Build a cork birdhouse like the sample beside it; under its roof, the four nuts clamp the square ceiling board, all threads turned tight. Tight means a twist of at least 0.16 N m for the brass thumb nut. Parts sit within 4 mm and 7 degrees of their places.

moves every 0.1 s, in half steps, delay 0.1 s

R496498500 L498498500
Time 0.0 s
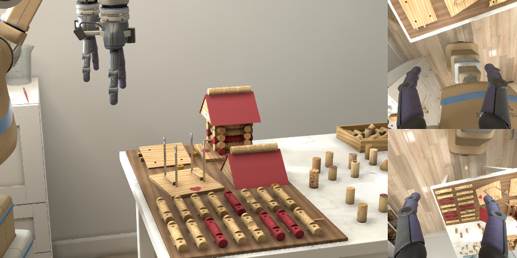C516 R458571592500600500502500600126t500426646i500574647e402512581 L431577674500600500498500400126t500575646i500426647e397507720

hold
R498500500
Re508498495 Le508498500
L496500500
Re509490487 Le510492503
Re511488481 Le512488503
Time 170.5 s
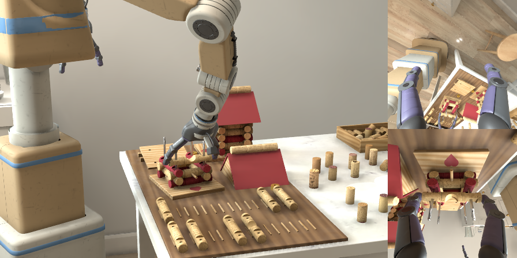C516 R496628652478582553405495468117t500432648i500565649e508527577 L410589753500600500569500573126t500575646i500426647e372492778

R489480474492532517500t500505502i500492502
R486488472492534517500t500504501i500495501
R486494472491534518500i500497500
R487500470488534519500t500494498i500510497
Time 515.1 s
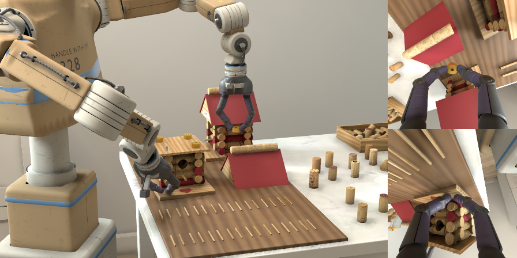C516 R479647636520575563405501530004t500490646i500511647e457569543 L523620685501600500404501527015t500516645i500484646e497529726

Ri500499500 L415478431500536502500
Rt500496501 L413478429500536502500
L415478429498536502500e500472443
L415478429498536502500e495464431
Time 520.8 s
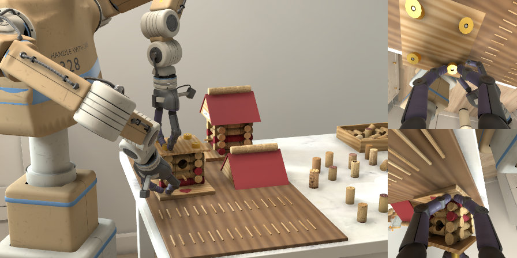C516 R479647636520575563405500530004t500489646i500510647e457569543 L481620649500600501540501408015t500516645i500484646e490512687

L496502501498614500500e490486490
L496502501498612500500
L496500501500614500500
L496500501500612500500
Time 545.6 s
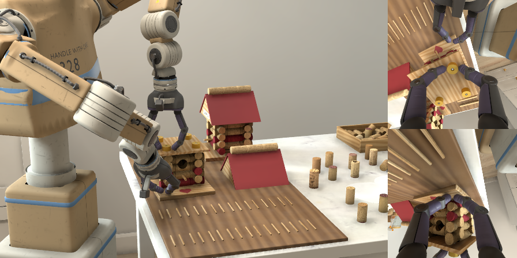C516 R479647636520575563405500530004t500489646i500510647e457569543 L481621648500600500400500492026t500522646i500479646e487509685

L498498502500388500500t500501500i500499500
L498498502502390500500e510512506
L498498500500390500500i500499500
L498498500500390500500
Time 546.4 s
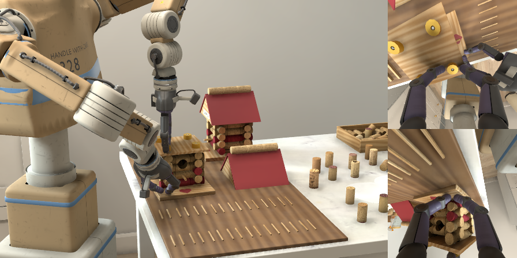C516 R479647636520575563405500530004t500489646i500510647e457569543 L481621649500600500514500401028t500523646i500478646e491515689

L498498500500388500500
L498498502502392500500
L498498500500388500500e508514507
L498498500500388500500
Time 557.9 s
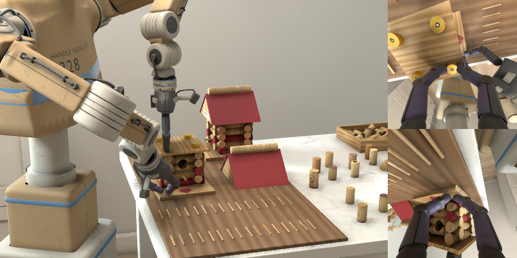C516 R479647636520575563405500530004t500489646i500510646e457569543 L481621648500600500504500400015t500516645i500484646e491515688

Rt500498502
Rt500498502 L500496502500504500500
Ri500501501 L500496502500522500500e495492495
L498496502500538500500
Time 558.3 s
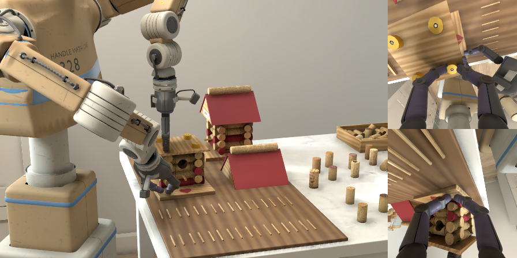C516 R479647636520575563405501530004t500490646i500511647e457569543 L481621648500600500497500400015t500515645i500484646e491514688

Ri500499500 L498496502500530500500
L500496502500512500500
hold
hold
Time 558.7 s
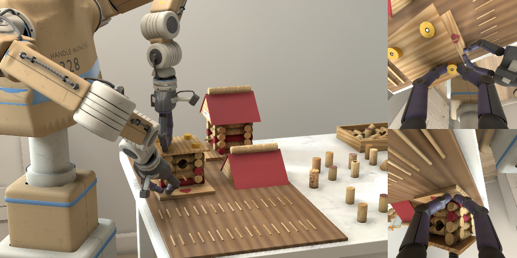C516 R479647636520575563405501530004t500490646i500510647e457569543 L481621649500600500483500401015t500516645i500484646e490513688

L498496502500522500500
L498496502500540500500
Rt500497501 L500496502500532500500
hold
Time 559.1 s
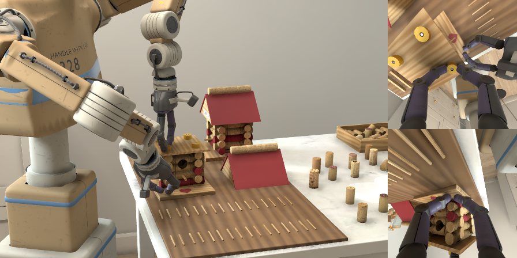C516 R479647636520575563405501530004t500490646i500510647e457569543 L481621649499600500465500406015t500516645i500484646e490513687

hold
L498496502500522498500
L498496502500540498500
L500496502500530500500
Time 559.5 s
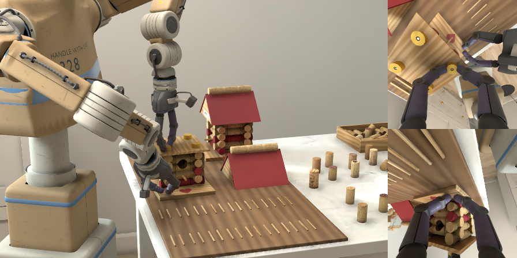C516 R479647636520575563405500530004t500490646i500510647e457569543 L481621649500600500451500413015t500516645i500484646e490512687

L500496502500512500500
hold
hold
L500496500500522500500
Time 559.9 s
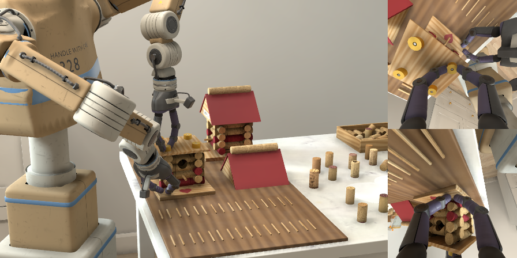C516 R479647636520575563405501530004t500490646i500510647e457569543 L481621649500600500446500416015t500516645i500484646e490512687

L500496500500540500500
L500496502500530498500
hold
hold
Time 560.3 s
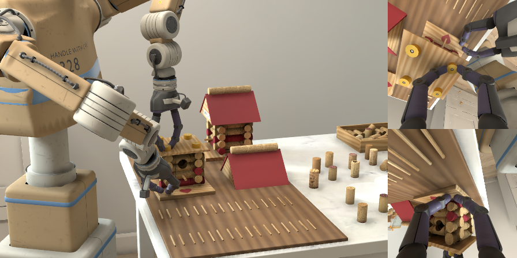C516 R479647636520575563405501530004t500490646i500510647e457569543 L481621649500600500431500428015t500516645i500484646e489512687

L500496500500524500500e495494495
L500496500500542500500
L498496500500532500500
hold
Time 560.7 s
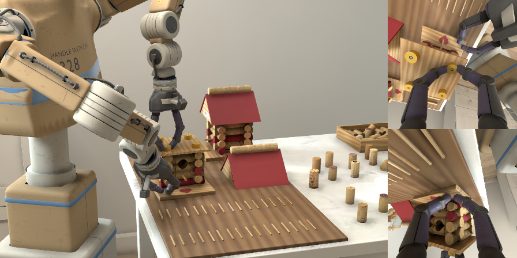C516 R479647636520575563405501530004t500490646i500510647e457569543 L481621649500600500418500442015t500516645i500484646e488511686

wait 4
L500494500
hold
hold
L498494500500524498500
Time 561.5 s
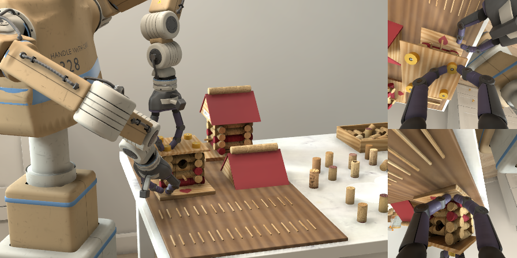C516 R479647636520575563405501530004t500490646i500510647e457569543 L481621649500600500418500443015t500516645i500484646e488511686

L498494500500542498500
L500494500500532500500
L500494500500514500500
hold
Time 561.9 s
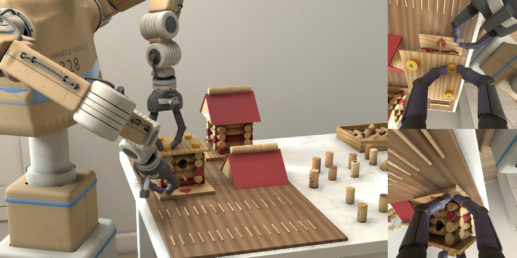C516 R479647636520575563405501530004t500490646i500510647e457569543 L481621649500600500408500460015t500516645i500484646e488510685

hold
L498494500500522500500
L498494500500540500500
L498494500500532500500
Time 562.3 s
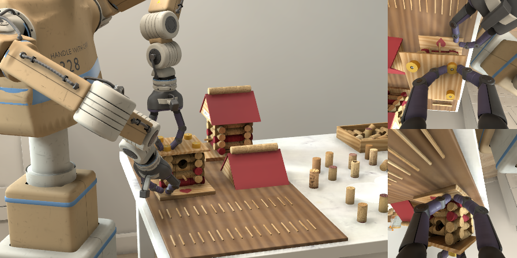C516 R479647636520575563405501530004t500490646i500510647e457569543 L481621649500600500405500470015t500516645i500484646e487509685

hold
hold
L500494500500524500500
L500494500500542500500e492490493
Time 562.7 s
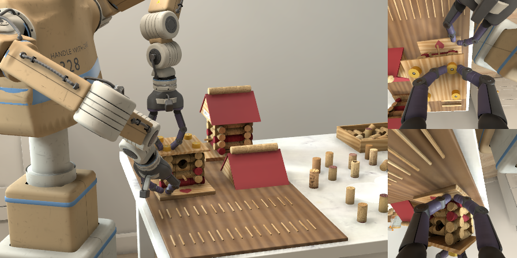C516 R479647636520575563405500530004t500490646i500510647e457569543 L481621649500600500402500481015t500516645i500484646e487509685

L498494500500532500500
hold
hold
Lt500473486i500542472
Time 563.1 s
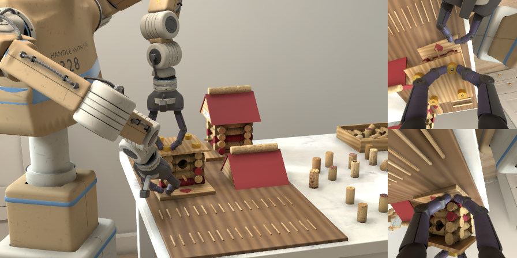C516 R479647636520575563405500530004t500490646i500510647e457569543 L481621649500600500400500499014t500515645i500484646e486508684

hold
Lt500473485
Ri500501500
hold
Rt500497502
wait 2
L498494502500524498500
Ri500499500 L498494502500542498500
Rt500496501 L498494500500532500500
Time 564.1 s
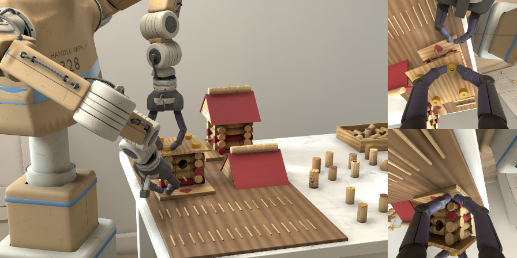C516 R479647636520575563405501530004t500490646i500511646e457569543 L481621649500600500401500514015t500515645i500484646e486508684

L498494500500514500500
hold
hold
L498494500500524500500
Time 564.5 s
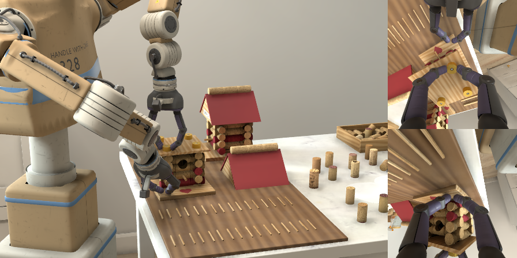C516 R479647636520575563405501530004t500489646i500510646e457569543 L481621649500600500402500519015t500515645i500484646e486507683

L498494500500542500500
Ri500501501 L498494498500534500500
Rt500497502
hold
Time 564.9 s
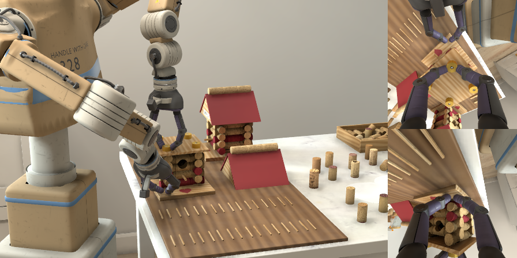C516 R479647636520575563405500530003t500489646i500509646e457569543 L481621649500600501408500538013t500514645i500484646e485507683

hold
Lt500486494i500524489
L497496495498500500500t500500501i500501500
Lt500502500i500498500
Ri500502501 Lt500504500i500496500
Lt500505499i500494499
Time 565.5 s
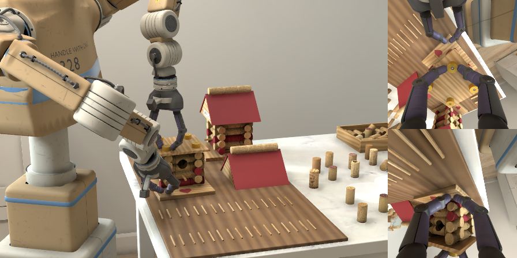C516 R479647636520575563405501530003t500489646i500510647e457569543 L481621648500600500408500539021t500519646i500482646e485507683

L500498500500492500500t500506500i500494500
L498498502500466500500t500506500i500496500
L498498502500444500500t500503500
L498498502500456500500
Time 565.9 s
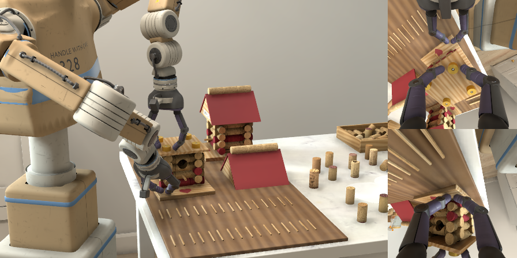C516 R479647636520575563405500530003t500490646i500510647e457569543 L481621648500600500402500518032t500525646i500477646e486508684

Lt500499500
hold
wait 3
Ri500503500 L498502500
hold
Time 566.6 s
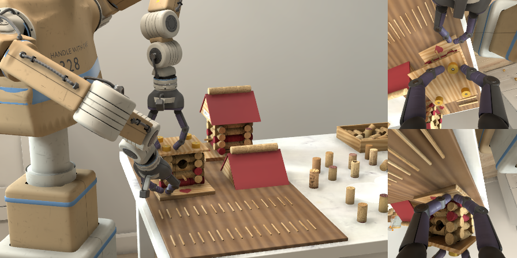C516 R479647636520575563405500530003t500490646i500510647e457569543 L481621648500600500400500510031t500524646i500477646e486508684

hold
L498498502
Ri500501501 Li500499501
Ri500500501 Lt500496501i500504501
hold
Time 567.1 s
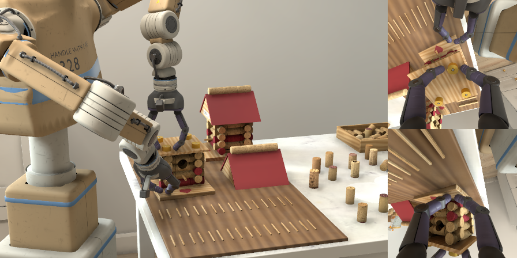C516 R479647636520575563405501530005t500490646i500512647e457569543 L481621648500600500400500510030t500524646i500477647e486508684

L497498503t500496500i500505500
Rt500497501i500499500 L497498503500498500500t500494500i500506500
Lt500494500i500506500
Lt500495500i500506500
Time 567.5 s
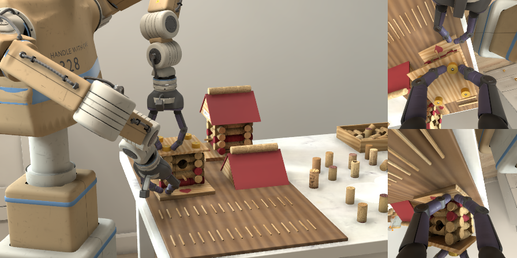C516 R479647636520575563405500530005t500489646i500511647e457569543 L481621648500600500400500509020t500518647i500482647e486508684

Lt500498499i500503499
L498500502500498500500t500494497i500509496
Rt500498501 L498500502500492500500t500490496i500514494
Ri500499500 L498498502500464500500t500489496i500515494e500502500
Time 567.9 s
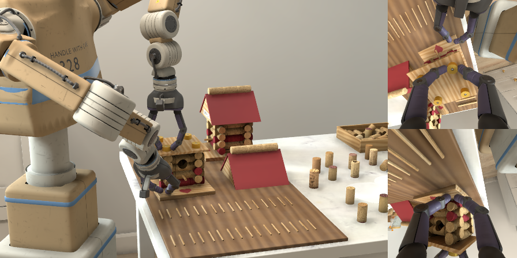C516 R479647636520575563405500530005t500489646i500511647e457569543 L481621649500600500400500506017t500517646i500483647e487508684

L498498502500440500500t500489496
L498496502500454500500
hold
hold
